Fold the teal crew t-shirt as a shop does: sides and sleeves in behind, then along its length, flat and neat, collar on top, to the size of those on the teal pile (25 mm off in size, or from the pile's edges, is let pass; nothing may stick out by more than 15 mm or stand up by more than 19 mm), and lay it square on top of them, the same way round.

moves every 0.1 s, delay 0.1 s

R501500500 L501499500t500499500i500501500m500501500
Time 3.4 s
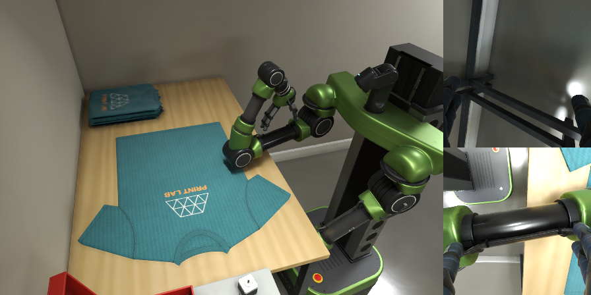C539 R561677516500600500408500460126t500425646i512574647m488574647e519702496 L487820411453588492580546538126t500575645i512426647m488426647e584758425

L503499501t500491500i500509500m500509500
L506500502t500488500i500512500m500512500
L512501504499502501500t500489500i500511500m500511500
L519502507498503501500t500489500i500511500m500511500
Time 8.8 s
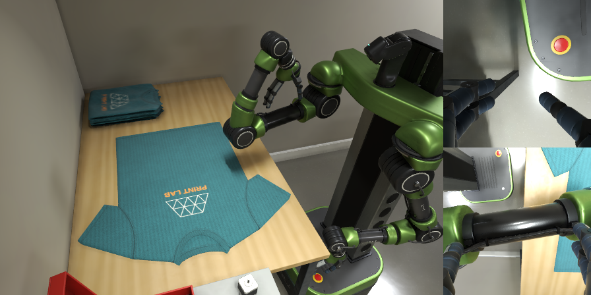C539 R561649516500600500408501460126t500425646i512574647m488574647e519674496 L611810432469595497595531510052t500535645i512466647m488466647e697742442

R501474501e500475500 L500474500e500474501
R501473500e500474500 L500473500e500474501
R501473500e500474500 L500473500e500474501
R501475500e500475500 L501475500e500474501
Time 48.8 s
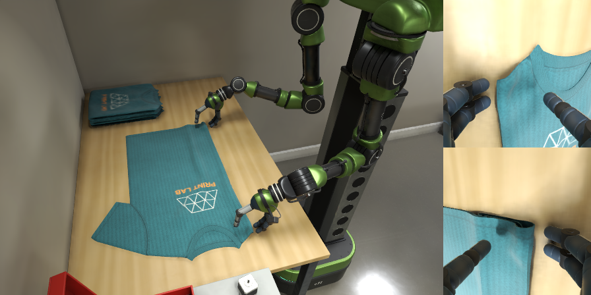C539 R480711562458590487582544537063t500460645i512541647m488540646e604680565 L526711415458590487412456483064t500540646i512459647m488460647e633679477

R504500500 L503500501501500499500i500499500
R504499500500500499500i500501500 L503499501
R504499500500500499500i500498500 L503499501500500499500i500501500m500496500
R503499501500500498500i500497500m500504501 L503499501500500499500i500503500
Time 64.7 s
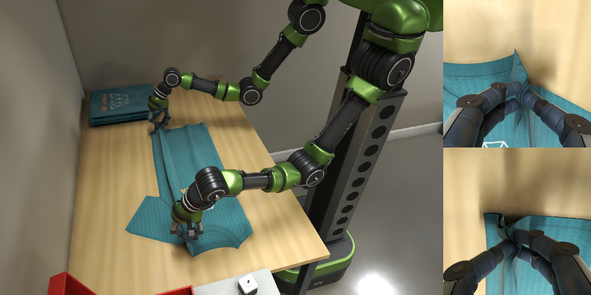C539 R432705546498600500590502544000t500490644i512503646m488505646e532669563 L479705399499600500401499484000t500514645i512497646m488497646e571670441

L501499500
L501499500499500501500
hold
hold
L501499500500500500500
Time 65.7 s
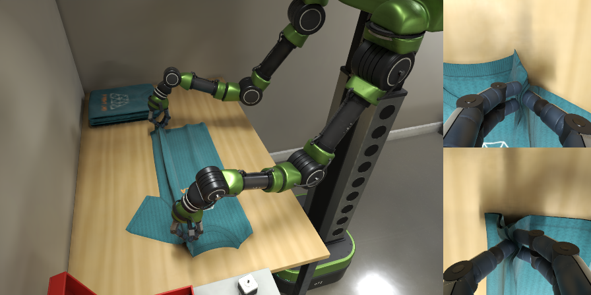C539 R432705547498600500590502544000t500490644i512503646m488505646e533669563 L479705399499600500401499484000t500514645i512497646m488497646e572670441

R509491503 L509491502
R512488504 L512487503500500501500
R514485505500501501500 L515485504
R517483505 L518483505500500501500
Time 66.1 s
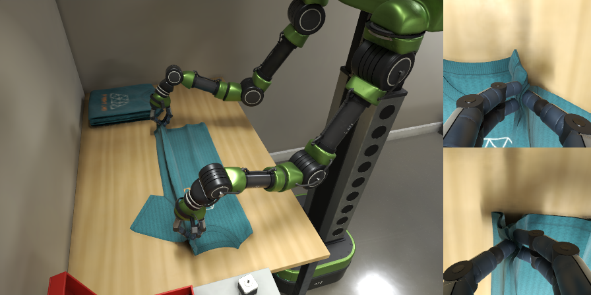C539 R434702547498600500590502544000t500490644i512503646m488505646e534670564 L481702400498600500401498484000t500514645i512497646m488497646e574671442

R519481506 L519481506
R520480506500500501500 L520481506500500501500
R520479506 L519480506
R520480506499500501500 L519480506499500501500
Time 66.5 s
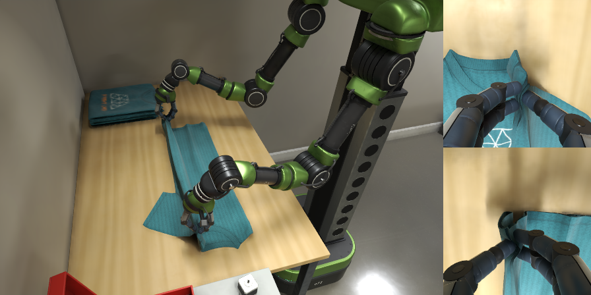C539 R440696549497600500590503543000t500490644i512503646m488505646e538672564 L487696402497600499401497484000t500514645i512497646m488497646e577673443

R519480506 L519480506
R520481507 L520480506
R520480506500500501500 L520480506500500501500
R520480506 L520480506
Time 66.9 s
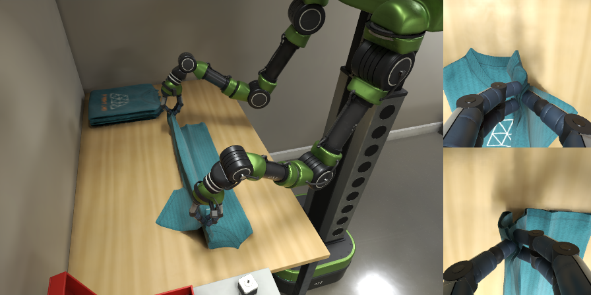C539 R447689551496600499590504543000t500490644i512503646m488505646e542674565 L494689404496600498401496484000t500514645i512497646m488497646e581675444

R520480506 L520480506
R520480506 L520480506500500501500
R519480506499500501500 L520480506
R519480506 L519480506
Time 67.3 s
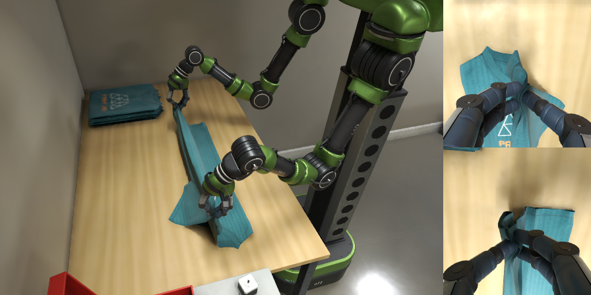C539 R454682553494600499590506543000t500490644i512503646m488505646e545675566 L501682406494600498401494484000t500514645i512497646m488497646e584676445

R519480506 L519480506500500501500
R520480506 L520480506
R520480506500501501500 L520480506
R520480507 L520480506500499501500
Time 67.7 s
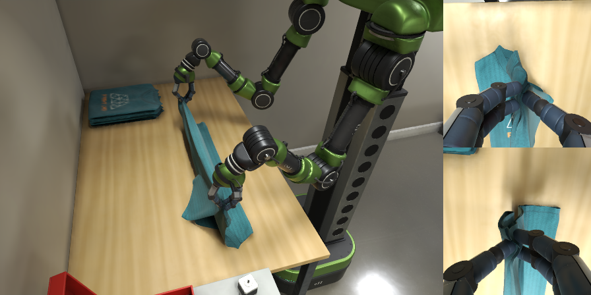C539 R461674555493600498590507543000t500490644i512503646m488505646e547676567 L508674408493600498402493484000t500514645i512497646m488497646e586677446

R519480507 L520480505
R519480507 L520480505499500501500
R519480506500500501500 L520480506
R520480506 L519480506
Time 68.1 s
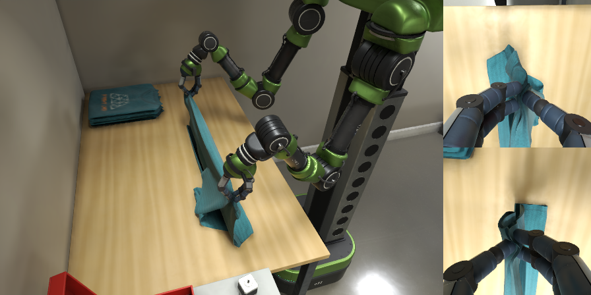C539 R467668558492600498590508542000t500490644i512503646m488505646e547676568 L514668410492600498402491483000t500514645i512497646m488497646e587677446

R520480506 L519480506500500501500
R519481506499500500500 L518480505
R517482505 L517482505
R515485505 L515485504
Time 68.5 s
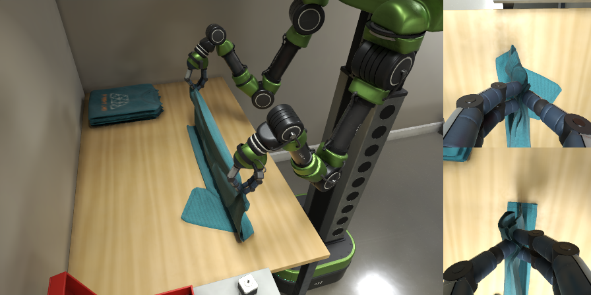C539 R474661560491600497590509542000t500490644i512503646m488505646e546676569 L521661412490599497402490484000t500514645i512497646m488497646e586676444

R512488504500500501500 L512488504500500500500
R509492503 L509491503
R506494502 L506494502
hold
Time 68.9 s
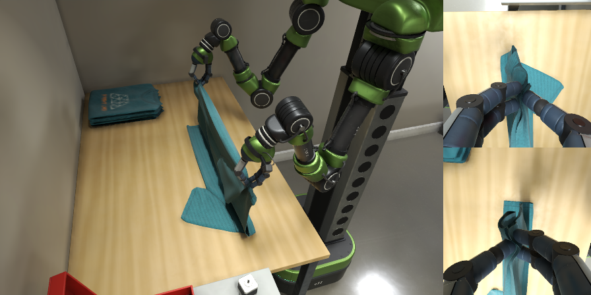C539 R478657561490599497590510542000t500490644i512503646m488505646e546676569 L525657414490599497402490484000t500514645i512497646m488497646e586676444

hold
hold
hold
hold
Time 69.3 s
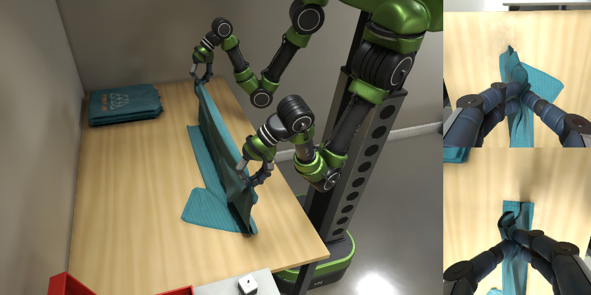C539 R478657561490599497590510542000t500490644i512503646m488505646e546676569 L525656414490599497402490484000t500514645i512497646m488497646e585676443

hold
hold
hold
hold
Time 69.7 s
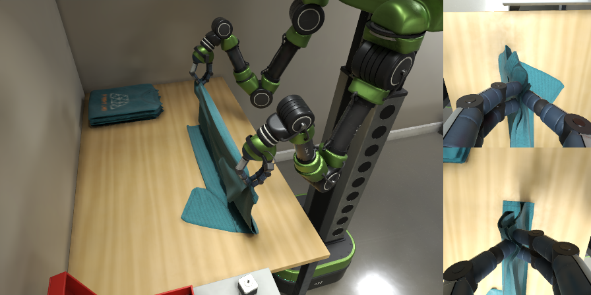C539 R478657561490599497590510542000t500490644i512503646m488505646e546676569 L525656414490600497402490484000t500514645i512497646m488497646e585676443

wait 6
R501500500 L501500500
R499501500 L499501499
R497503499 L497503498
R494505498500500499500 L495505498
R492507497 L492507497
R489508497500500499500 L489509497500500499500
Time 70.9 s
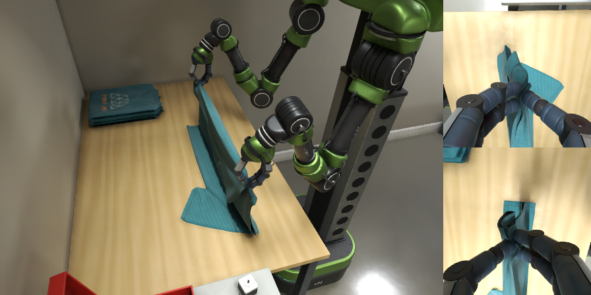C539 R477658561490599497590510542000t500490644i512503646m488505646e546676569 L524657413491600497402490484000t500514645i512497646m488497646e586676444

R488510497500500499500 L487510496
R486511496501500499500 L486511496500500499500
R486513496501500498500 L486512495500500499500
R485512496 L486512495500500499500
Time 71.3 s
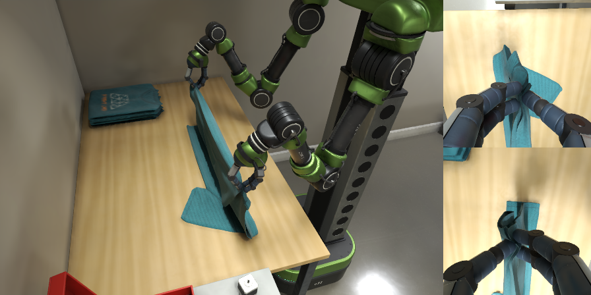C539 R472662559493600498590508543000t500490644i512503646m488505646e545675568 L519662412492600498402492484000t500514645i512497646m488497646e585676444

R486512496500500499500 L486512495500499499500
R486512496500499499500 L486512495500499499500
R486513496 L486513496501500498500
R486513496501500498500 L486513496501500498500
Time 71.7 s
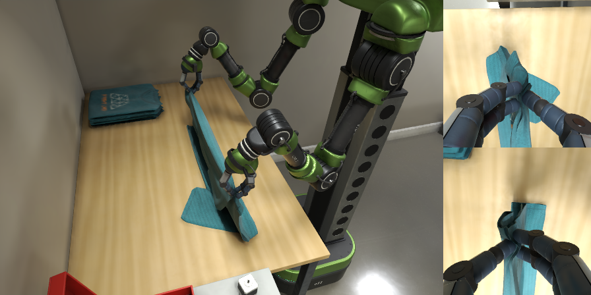C539 R466667557495600498590505543000t500490644i512503646m488505646e544675567 L513666410494600498402494483000t500514645i512497646m488497646e583676444

R486513496501500498500 L486513496501500498500
R486513496501500497500 L487513495500500498500
R486514496501500497500 L487513495500500497500
R486514496501500497500 L487514495501500497500
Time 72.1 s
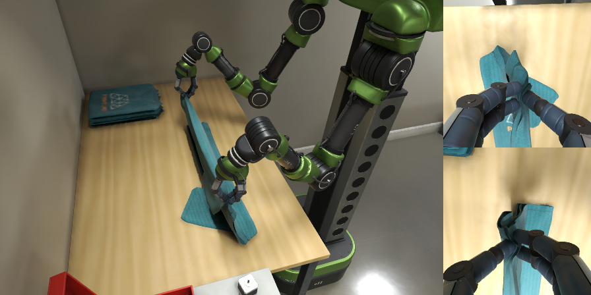C539 R461672556498600499590502543000t500490644i512503646m488505646e542674567 L508671408497600499401497483000t500514645i512497646m488497646e581675444

R486513496501500497500 L486514496501500497500
R487513496501500497500 L486514496501500497500
R487514496501500497500 L487513496501500497500
R487514496501500497500 L487513495501500497500
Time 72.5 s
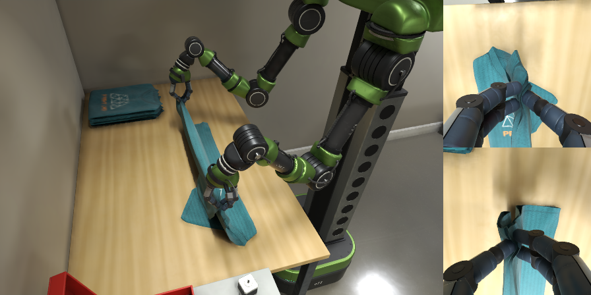C539 R456677554503600501590497543000t500490644i512503646m488505646e539673566 L503677407502600501401502483000t500514645i512497646m488497646e578673443

R486514496501500497500 L487514495501500497500
R487514496501500497500 L487514495501500497500
R487514496501500498500 L487514496501500497500
R487514496501500498500 L487514496500500497500
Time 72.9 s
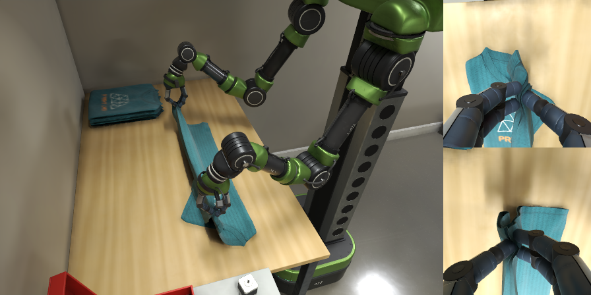C539 R452682553507600502590493543000t500490644i512503646m488505646e536671565 L499681405506600502402506484000t500514645i512497646m488497646e576672442

R487514496501500497500 L487515496500500497500
R487514496501500497500 L487514496501500497500
R487514496501500497500 L487514496501500497500
R487514496501500497500 L487514496501500497500
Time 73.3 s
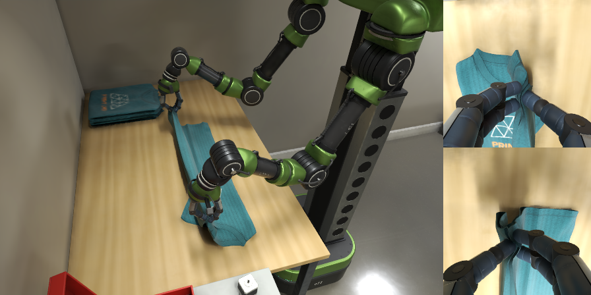C539 R447687551511599503589489543000t500490644i512503646m488505646e533669564 L494687404510599503402510484000t500514645i512497646m488497646e573670441

R487514496501501497500 L487514495501500498500
R487514496501501497500 L487514495501500498500
R487514496501500497500 L487514495501500497500
R487514496501500497500 L487513496501500497500
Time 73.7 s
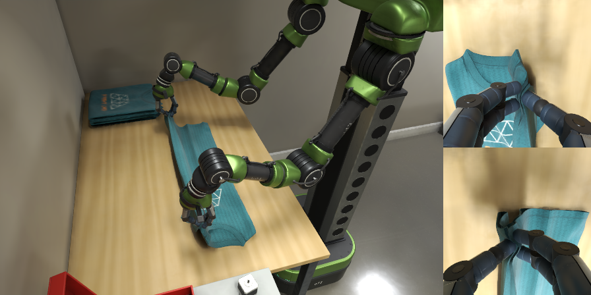C539 R442692550515599504589485542000t500490644i512503646m488505646e529667563 L489692402514599505402514484000t500514645i512497646m488497646e569668439

R487514496501500498500 L487514496501500497500
R487514496501500497500 L487514496500499497500
R487513496501500497500 L487514495500500497500
R487513496501500497500 L487513495501500497500
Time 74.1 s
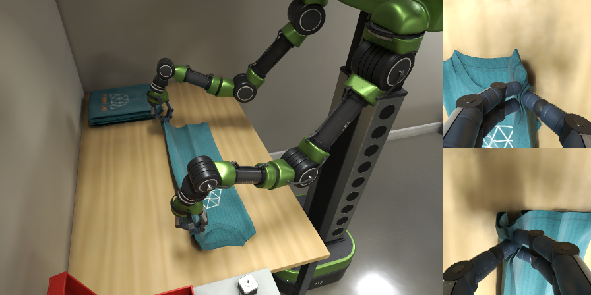C539 R437698548519598506588481542000t500490644i512503646m488505646e525664562 L484697401518598506403519484000t500514645i512497646m488497646e565665438

R487514496501500498500 L487513496501500497500
R487514496501500498500 L486513496501500497500
R486513496501500497500 L486514496501500497500
R486513496501500497500 L486513495501500498500
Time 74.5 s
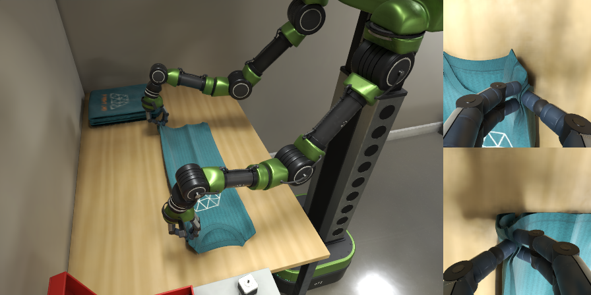C539 R431704546523597507587476542000t500490644i512503646m488505646e518658560 L478703399523597507404524484000t500514645i512496646m488497646e558659435

R486513496501500497500 L486513495501500497500
R486513496501500497500 L487513495501500497500
R487512496501500497500 L487512496501500497500
R488511496501500497500 L488510496500500497500
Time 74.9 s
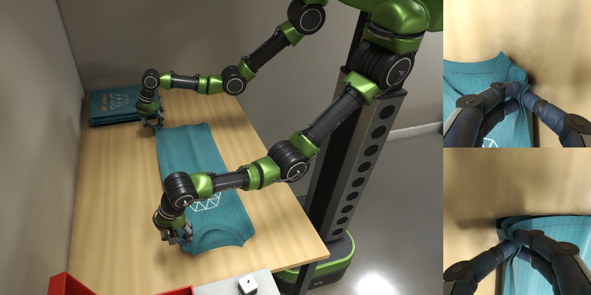C539 R427708545527596508586472542000t500490644i512503646m488505646e513653559 L473708397527596509405528485000t500514645i512496646m488497646e553654433

R490509496501500498500 L490508496500500498500
R492507497 L492506497500500498500
R495504498500500499500 L495504498
R498502499 L497502499
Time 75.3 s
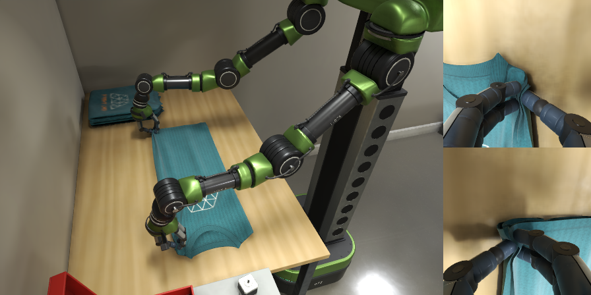C539 R422712543531595510585468541000t500490644i512503646m488505646e506645558 L469711396530595510406531485000t500513645i512496647m488497646e547647431

hold
L501500500
hold
hold
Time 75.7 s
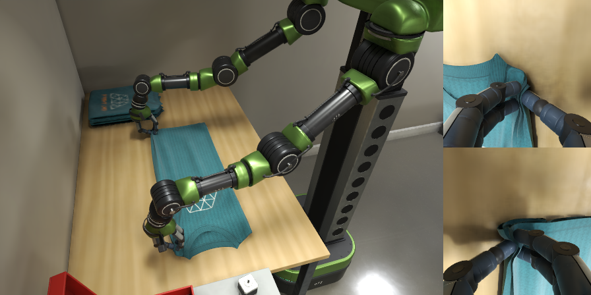C539 R421713543531594509585468542000t500490644i512503646m488505646e504642557 L468712395531595510406532485000t500513645i512496647m488497646e546645430

hold
Rt500530481i500477486m500475486 Lt500468480i500525485m500524485
Rt500517490i500490493m500488493 Lt500480489i500512492m500511492
R501499501500500501500t500491500i500515501m500514500 Lt500505499i500486500m500485500
Rt500472502i500533501m500530501 L501498501500500501500t500525501i500473501m500472501
R501498501500500501500t500468502i500534501m500530501 Lt500530502i500465501m500465501
R501498500500500501500i500525500m500525500 L501498501t500523501i500474500m500474500
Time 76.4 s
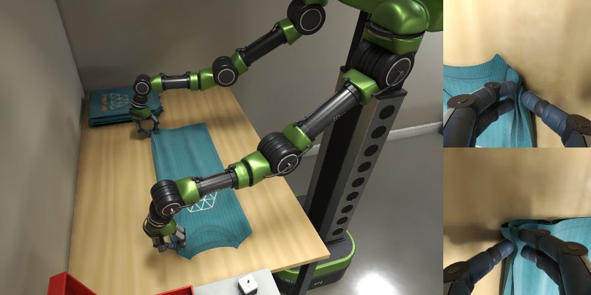C539 R421713543531595509585468542030t500475645i512523647m488522647e505643557 L468712395530595509406531485028t500526645i512480647m488479647e546645430

Rt500490499i500511499m500512499 L501498500500500501500t500509500i500487499m500487499
R502499500500500501500t500495500i500503500
R501498500m500501500
R500498500499500501500t500497500 L500498501500499501500
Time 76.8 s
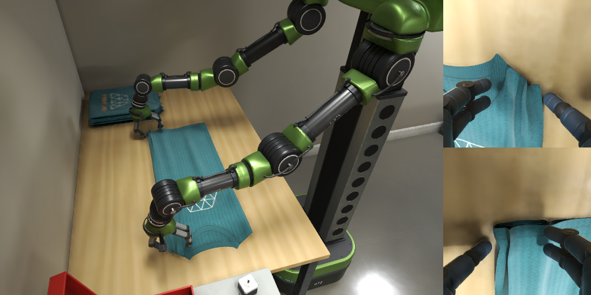C539 R421712543530595509586469541061t500461645i512539646m488539646e505643558 L468712395529595509406530485062t500541646i512461647m488461646e546645430

R500497499499500501500t500497500
Rt500499500 L500497500499500501500
R500497500500500501500t500501500 L500497500499500501500
R500497500500500501500t500502500 L500497500
